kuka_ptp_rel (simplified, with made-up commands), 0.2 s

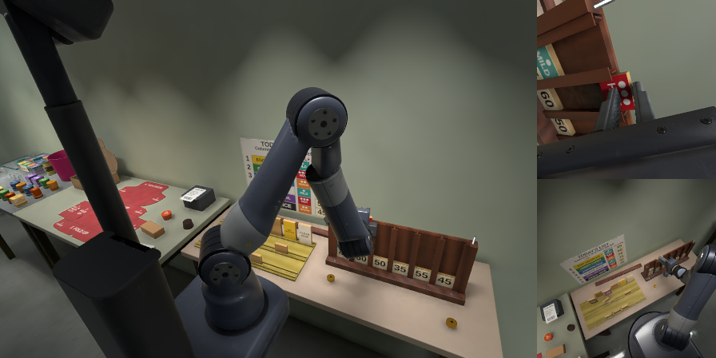R joints 52 42 117 112 60 -70, 458 -221 211, 93 12 -35, 35 5 94, 20. Torso joints 528. Base. Camera -293 -367 764, 75 48 -46, 49 -87 -11

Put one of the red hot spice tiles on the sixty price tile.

PTP_REL {A1 1.08, A2 2.51, A3 -0.25, A4 0.40, A5 4.71, A6 -2.63}
GRIP(19.4)
